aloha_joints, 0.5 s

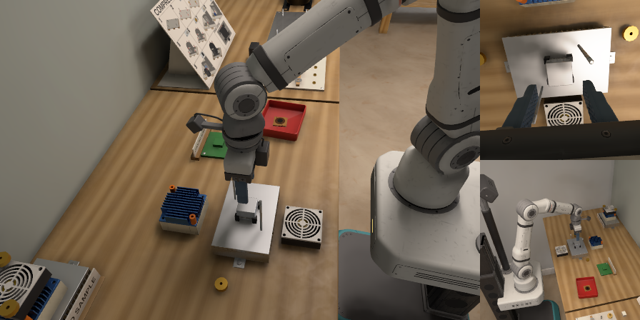R joints -29 12 109 0 59 26, 457 222 132, 1 0 -100, 6 -100 0, 54. Torso joints 360. Camera 324 642 650, 22 -67 -71, -96 -26 -6
[-0.513, 0.203, 1.910, -0.007, 1.026, 0.462, 0.49, 0.360]

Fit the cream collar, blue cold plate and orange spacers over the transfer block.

[-0.468, 0.288, 1.663, -0.006, 1.194, 0.416, 0.92, 0.360]
